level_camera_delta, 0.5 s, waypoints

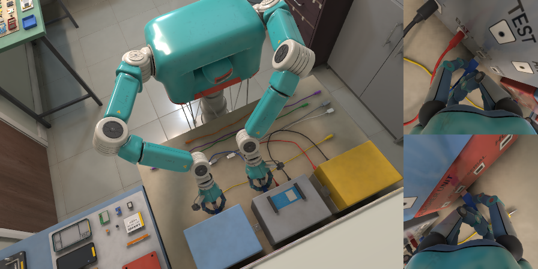R -72 985 184, 19 83 -53, -32 56 76, 0, tips 0 24 80, 13 0 123, 0 -5 97, -12 0 123. L 105 980 262, 26 82 -51, 36 -57 -74, 0, tips 0 -24 80, 14 0 123, 0 5 97, -11 0 121. Base. Camera 1021, -11 89 45, 99 13 0

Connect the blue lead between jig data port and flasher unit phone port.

R504500492t500500505i485500492m500493488r515500492 L504500491500499500500t500500505i486500493m500507488r514500492 B500500500
